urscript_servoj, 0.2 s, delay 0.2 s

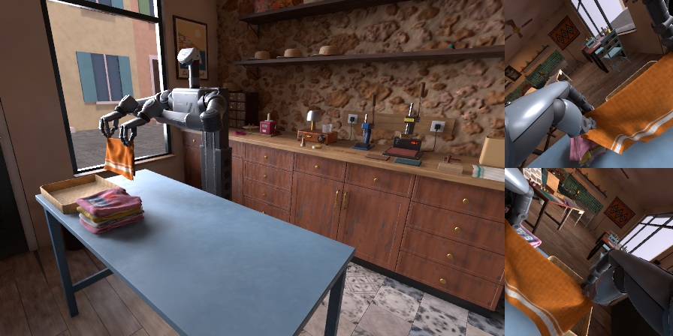R joints 36 73 -45 141 27 -74 74, 526 -153 302, 24 2 -97, 97 7 24, 0, tips 16 41 123, 24 48 124, 6 51 125, -13 48 121. L joints 57 55 -66 133 24 -87 84, 528 48 287, 21 1 -98, -98 7 -21, 0, tips 15 -39 123, 24 -53 124, 6 -54 125, -13 -47 121. Torso joints 728. Base. Camera 1134 1300 562, -75 -59 -30, -62 78 2
servoj([0.6282, 1.2823, -0.7913, 2.4631, 0.4678, -1.2829, 1.2838]) # right
rq_move(255) # right
set_thumb([0.016, 0.041, 0.123]) # right
set_index([0.024, 0.048, 0.124]) # right
set_middle([0.006, 0.051, 0.125]) # right
set_ring([-0.013, 0.048, 0.121]) # right
servoj([0.9988, 0.9667, -1.1552, 2.3267, 0.4239, -1.5107, 1.4639]) # left
rq_move(255) # left
set_thumb([0.015, -0.039, 0.123]) # left
set_index([0.024, -0.053, 0.124]) # left
set_middle([0.006, -0.054, 0.125]) # left
set_ring([-0.013, -0.047, 0.121]) # left
set_torso([0.728])
set_base([0.000, 0.000, 0.0000])

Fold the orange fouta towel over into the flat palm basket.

servoj([0.6327, 1.2759, -0.7958, 2.4613, 0.4648, -1.2889, 1.2840]) # right
set_thumb([0.021, 0.073, 0.106]) # right
set_index([0.022, 0.029, 0.115]) # right
set_middle([0.006, 0.039, 0.119]) # right
set_ring([-0.012, 0.048, 0.121]) # right
servoj([0.9972, 0.9695, -1.1541, 2.3284, 0.4236, -1.5083, 1.4634]) # left
set_thumb([0.022, -0.074, 0.105]) # left
set_index([0.022, -0.034, 0.115]) # left
set_middle([0.006, -0.041, 0.119]) # left
set_ring([-0.012, -0.047, 0.121]) # left
set_base([0.000, 0.000, -0.1205])
